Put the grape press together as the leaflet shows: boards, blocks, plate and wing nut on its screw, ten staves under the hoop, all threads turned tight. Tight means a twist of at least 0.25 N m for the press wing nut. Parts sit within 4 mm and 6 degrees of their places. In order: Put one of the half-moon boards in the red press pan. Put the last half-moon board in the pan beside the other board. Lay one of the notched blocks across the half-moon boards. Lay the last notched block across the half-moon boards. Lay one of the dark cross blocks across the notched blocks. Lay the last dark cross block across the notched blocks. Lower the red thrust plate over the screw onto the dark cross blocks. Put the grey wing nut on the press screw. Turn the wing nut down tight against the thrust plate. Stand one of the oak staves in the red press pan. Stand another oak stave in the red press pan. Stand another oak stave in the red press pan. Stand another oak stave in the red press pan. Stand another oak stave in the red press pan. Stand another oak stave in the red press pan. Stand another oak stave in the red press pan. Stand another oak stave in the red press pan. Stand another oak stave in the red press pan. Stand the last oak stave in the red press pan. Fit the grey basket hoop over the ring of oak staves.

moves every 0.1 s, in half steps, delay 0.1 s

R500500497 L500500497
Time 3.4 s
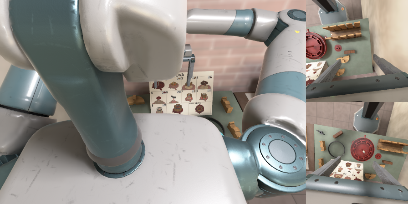C546 R513623391500600500400500498128e596561375 L388640409500600500400500498128e447525371

hold
Re500504500 Le501506499
Re499508499 Le503510494
Re497512497 Le504516490
R499498499e497516497 L499498499e506522489
Re496520496 Le508526486
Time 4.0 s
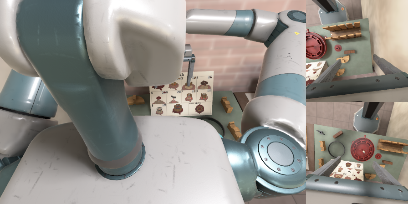C546 R513623392500600500400500498128e596562375 L388640409500600500400500498128e448527369

Re496522496 Le507528484
R500500497e496524496 L500500497e507530484
Re496522496 Le507530484
Re496520496 L500502497e507530487
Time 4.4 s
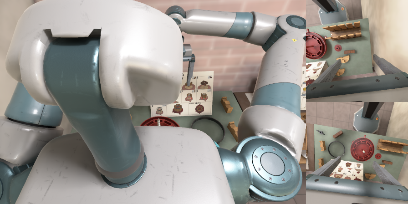C546 R513622392500600500400500498128e595566374 L388639409500600500400500498128e449531367

R499502496e494518497 Le506526489
Re496516499 Le503522491
hold
hold
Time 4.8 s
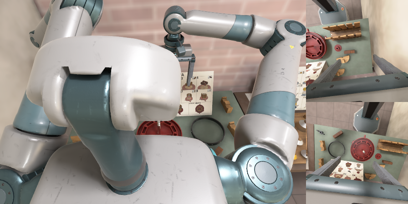C546 R513622391500600500400500498128e595568374 L388639409500600500400500498128e450534365

hold
hold
hold
Re499506499 Le499508499
hold
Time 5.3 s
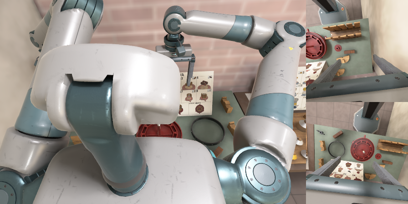C546 R513622391500600500400500498128e594569373 L388639409500600500400500498128e450535365

Re499510499 L500502497e501514496
hold
hold
hold
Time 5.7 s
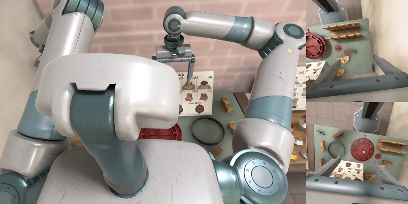C546 R513622391500600500400500498128e594570373 L388640409500600500400500498128e450536364

hold
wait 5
R499504499
R499510499e499512501 L500510497e500512500
R500524497e500524500 L500522497e500526500
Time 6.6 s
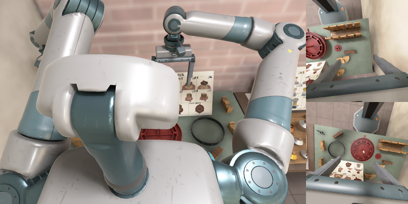C546 R513623391500600500400500498128e594570373 L388640409500600500400500498128e450537364

R500538497e500540500 L499540499e500542500
R500554497e500552500 L499554499e499554501
R500566497e500564503 L499568499e499562504
R499570499e500566503 L500570497e499564504
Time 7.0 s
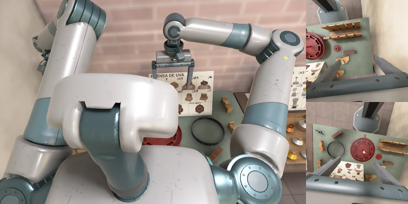C546 R513629391500600500400500498128e594575373 L388646409500600500400500498128e450542364

R499566499e501564501 L500566497e499562504
R500560497e500558500 L500558497e500560503
R500556497e500556500 L500556497e500558503
R500556497e500556500 L500556497e500556503
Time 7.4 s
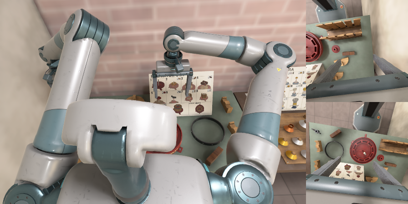C546 R513639391500600500400500498128e594585373 L388656409500600500400500498128e450552364

R499552499e500554500 L500554497e499554501
R499552499e500554500 L499552499e500554500
R500554497e500554500 L499552499e500556500
R500556497e500556500 L499556499e499558501
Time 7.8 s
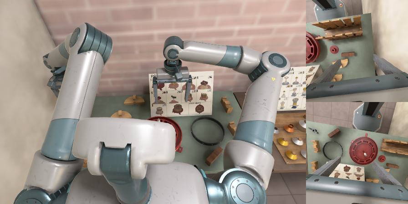C546 R513649391500600500400500498128e594596373 L388666409500600500400500498128e450562364

R500558497e500558500 L500558497e499558501
R500556497e499558501 L500556497e500558500
R499548499e497552500 L500546497e500554497
R500534497e499540499 L500532497e501542496
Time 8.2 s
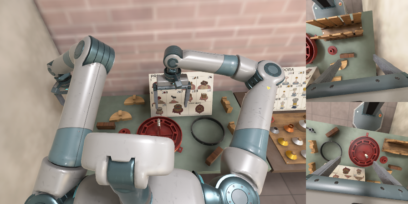C546 R513658391500600500400500498128e594605373 L388675409500600500400500498128e450571364

hold
R500506497
hold
hold
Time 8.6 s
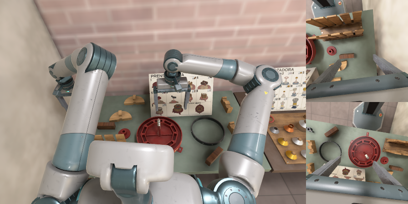C546 R513660391500600500400500498128e594607373 L388677409500600500400500498128e450574364

hold
Le484488496
Le467472488
Le452458481
Le446454478
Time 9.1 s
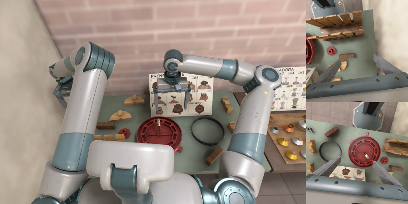C546 R513660391500600500400500498128e594607373 L388677409500600500400500498128e449573363

Le449460481
hold
hold
hold
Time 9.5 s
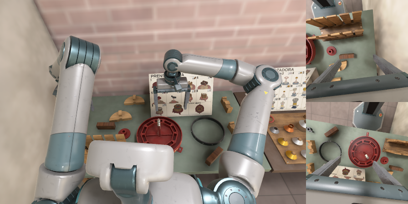C546 R513660391500600500400500498128e594607373 L388677409500600500400500498128e441566359

hold
hold
B501494497
B504482492
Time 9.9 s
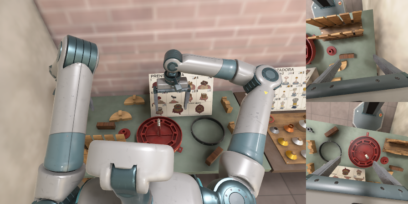C546 R513660391500600500400500498128e595607373 L389677410500600500400500498128e441565359

B508468486
B511456481
B513446477
B514441475
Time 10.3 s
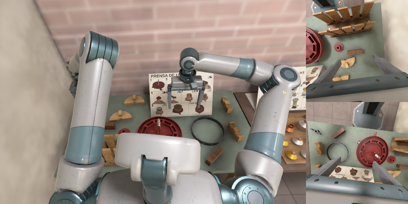C546 R533660394500600500400500502128e610607372 L409677417500600500400500502128e456565364

B514441474
B512445475
B511453479
B508464484
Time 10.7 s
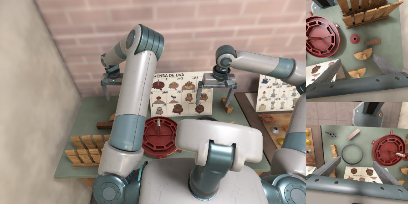C546 R567660396500600500400500510128e642607368 L446677428500600500400500510128e488565372

B505478489
B502491495
hold
hold
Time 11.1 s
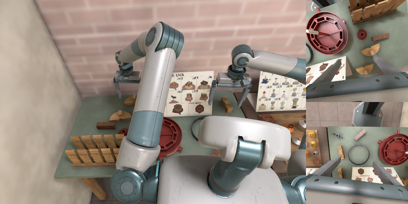C546 R579660395500600500401500512128e656607366 L458677431500600500401500512128e502565374

L500502500
hold
hold
hold
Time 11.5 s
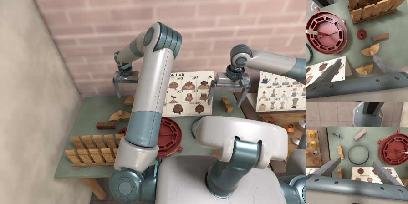C546 R578660395500600500401500512128e656607366 L457677431500600500401500512128e502565374

hold
R508506494 L486494503497500506500
R520516491 L472486512492500514500
R541542487 L449470526488498527500
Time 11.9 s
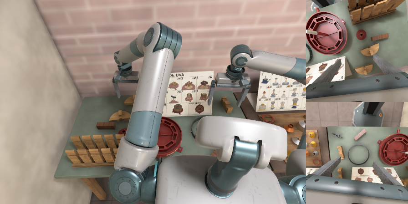C546 R579660395500600500401500512128e656607366 L456677432499600499401499512128e502566374

R554568482 L430452541481496540500
R549578484 L410426555478494557500e542584549
R532570487 L395406562477490572500e539600555
R513546493 L375394560480488587500e530610558
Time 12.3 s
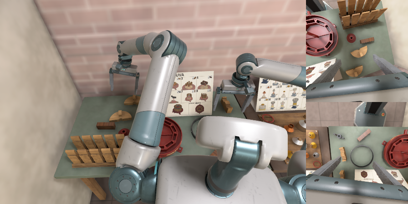C546 R586670393500600500401500512128e663613362 L445668438477596488403478511128e507575380

R504522496 L356390553481488594500
L346388543481492596500
L343388535479496599500e491630561
L359382533476502602500e487632557
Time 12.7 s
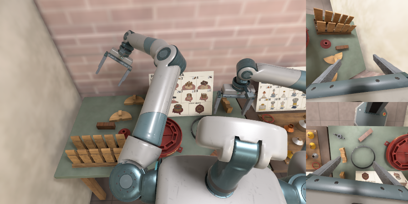C546 R587674393500600500401500512128e665617361 L422651447435572476424435511128e510592389

L380374537470506605500e484636548
R499502499 L423366551466512607500
L464362563463514609500
L507362573460516609500
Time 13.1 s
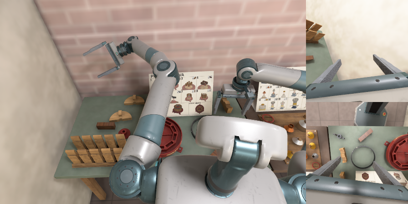C546 R587674393500600500401500512128e665617361 L404628455405514471477407529128e507618399

L532364576460514609500e473644522
L540360565463508609500e452626520
L533354546469500609500
L517348520473490608500
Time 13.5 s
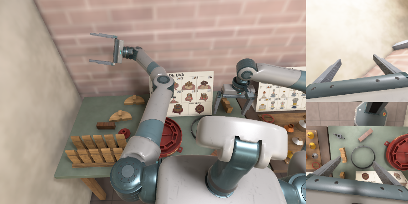C546 R587674393500600500401500512128e665617361 L408608465411460478526415546128e504635401

L504346499476482605500
L500352483480476604500e356556513
L504364476480472604500e345540508
L518390481477472604500
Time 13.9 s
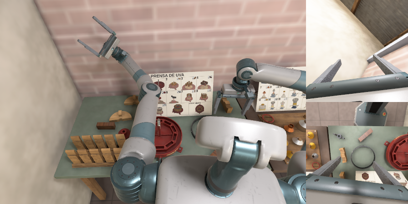C546 R587674393500600500401500512128e665617361 L409584465449417479561448559128e487648404

L530422493472470604500
L544466512466472604500
L551504528462472602500
L553548538457472601500e338550457
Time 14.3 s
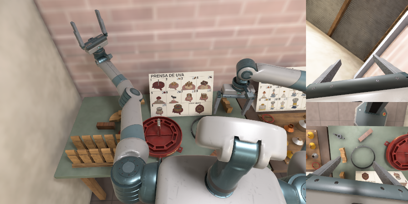C546 R587674393500600500401500512128e665617361 L415571465504401490567496574128e462654404

L549582542455472601500e337550444
L544608540455474601500e336542433
L543618531456474602500e339528427
L550610512463478604500e348506424
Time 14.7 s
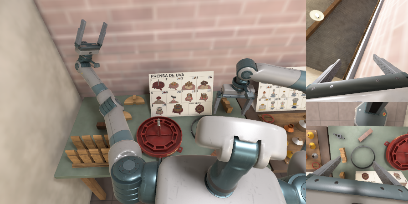C546 R587674393500600500401500512128e665617361 L423584472555418518544546577128e437662396

L558598492472480606500e355484426
L559592471480486609500e366464423
L552596455483488609500e373454421
L533618443484492608500e387456421
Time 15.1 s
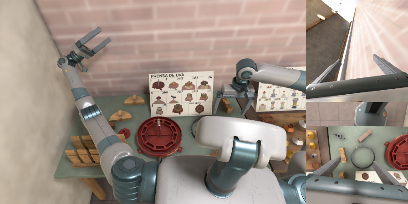C546 R587674393500600500401500512128e665617361 L432600472587465535501572569128e415662384

L516640435486496603500e407468426
L512664431490504599500e428480439
L515676431494514598500e453488457
L526678430500528598500e470484474
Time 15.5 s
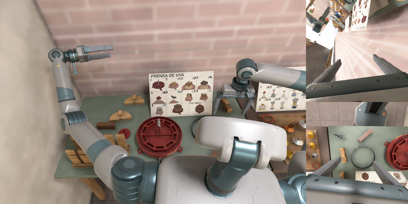C546 R587674393500600500401500512128e665617361 L436622463591519538460566564128e398657372

L532672433504542599500e484472490
L527662435507554602500e497464506
L515648436507560605500e510462521
L491630441506566606500e522466529
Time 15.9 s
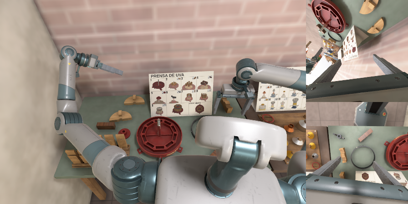C546 R587674393500600500401500512128e665617361 L441650453573565520446537576128e394654368

L467608445506566606500e522466529
L449578455504564599500e512450520
L440550464501556588500e500432508
L443526475498544571500e494426500
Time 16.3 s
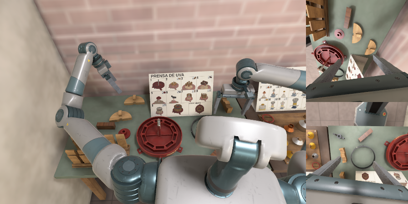C546 R587674393500600500401500512128e665617361 L436667445530595504464507593128e397648372

L450510482498530554500e494434500
L467504491499518533500e497456500
L482502493
hold
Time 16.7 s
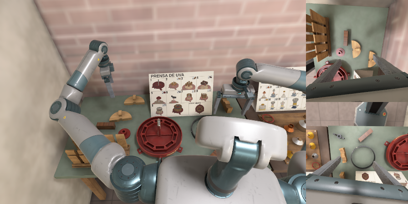C546 R587674393500600500401500512128e665617361 L428669442501600500480500598128e396638372

L500500497
hold
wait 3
R501502496 L504500496
hold
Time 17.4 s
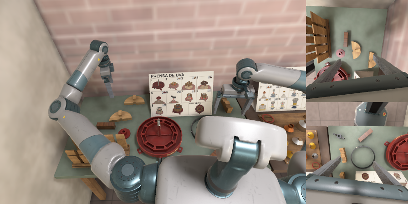C546 R587674393500600500401500512128e665617361 L428669442500600500481500598128e395637372

hold
hold
hold
L501500499500500500460
L501500499500500500460
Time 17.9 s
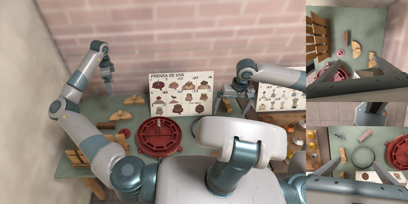C546 R587674393500600500401500512128e665617361 L429669442500600500481500598128e395637372

L501500499500500500460e500492503
L501500499500500500460
hold
hold
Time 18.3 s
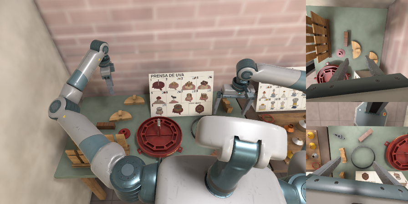C546 R587674393500600500401500512128e665617361 L429669442500600500481500598049e395636372

L500506497501504501500
Re501500499 L500516497501508501500e496498496
Re501500499 L503528497500528500500e490492490
L503540497500554500500e489482486
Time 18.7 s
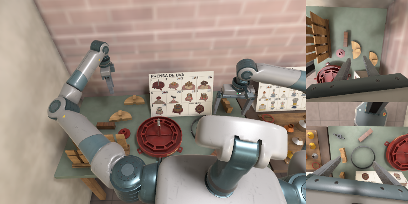C546 R587674393500600500401500512128e665617361 L429670442500600500482500598049e395636371

L503544497500582500500e487480485
L503544497500602500500e489490486
L503540497501614499500
L503536497501620499500
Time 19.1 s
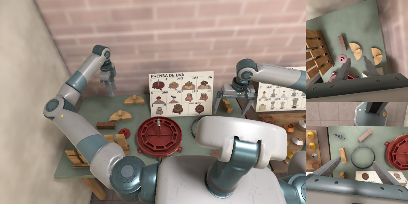C546 R587674393500600500401500512128e665617361 L429676442500600500520500598049e393633369

L501534499500622500500
L501534499500622500500
L503532497500622500500
L503532497501622499500
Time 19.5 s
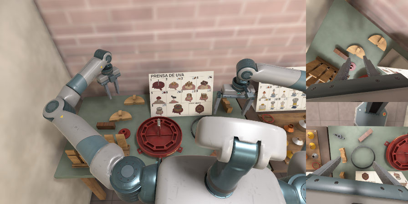C546 R587674393500600500401500512128e665617361 L429683442500600500582500558049e392636368

L503532497501624499500
L503534497501624499500
L503534497500624500500e499506499
L503534497500622500500
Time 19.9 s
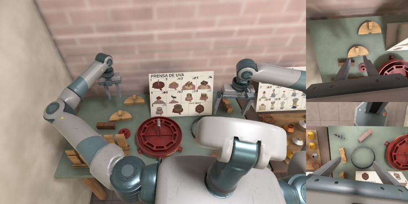C546 R587674393500600500401500512128e665617361 L430687442500600500600500501049e392638368

L501532499500622500500
L503532497501622499500
L501532499501624499500
L501534499501624499500
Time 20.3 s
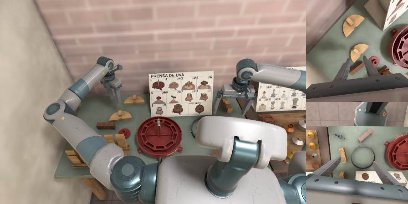C546 R587674393500600500401500512128e665617361 L430693442500600500573499431049e391639367

L501534499500624500500
L503534497500622500500
L504532499500622500500
L503534497500622500500e501506501
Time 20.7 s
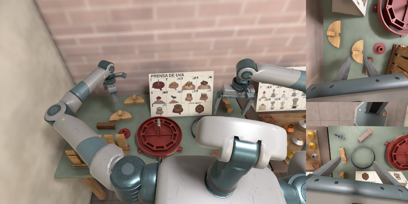C546 R587674393500600500401500512128e665617361 L430699442500600499512499401049e392642367

L503534497500622500500e501504501
L503532497501624499500
L503532497501624499500
L501534499500624500500
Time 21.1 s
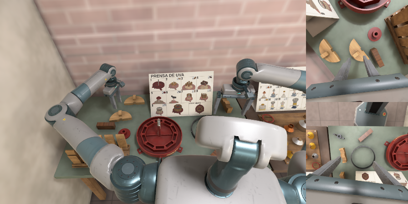C546 R587674393500600500401500512128e665616361 L431704442500600499454499411049e391642367

L501538499500618500500
L501544499500610500500
L503546497500590500500
L501542499500564500500
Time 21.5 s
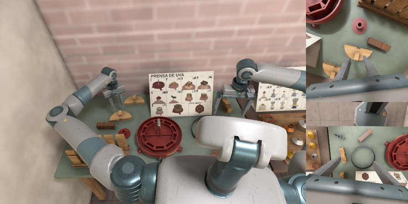C546 R587674393500600500401500512128e665616361 L431709442500600499409500458049e392644367

L500536497500536500500
L500526497
L501516499
L501506499501502501500
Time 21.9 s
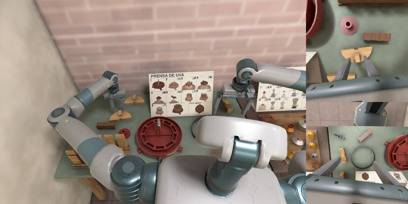C546 R587674393500600500401500512128e665616361 L431716442500600499401500486049e392647367

hold
hold
L500500497
hold
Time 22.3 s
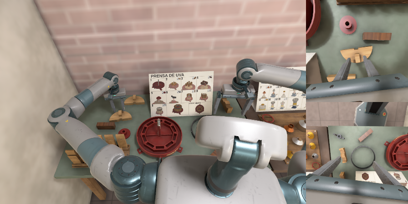C546 R587674393500600500401500512128e665616361 L431716442499600499401499486049e392647367

L500502497
L500512497
L499524499
L499538499501500499500
L499546499
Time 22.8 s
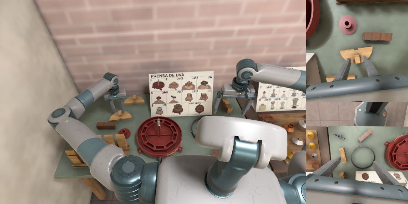C546 R587674393500600500401500512128e665616361 L431719442500600499401500486049e392648367

L499546499
L500540497
L500526497
hold
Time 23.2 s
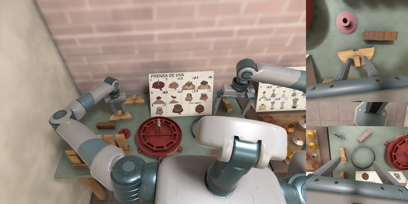C546 R587674393500600500401500512128e665616361 L431726442500600500401500486049e392650366

hold
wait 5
L499500499
hold
hold
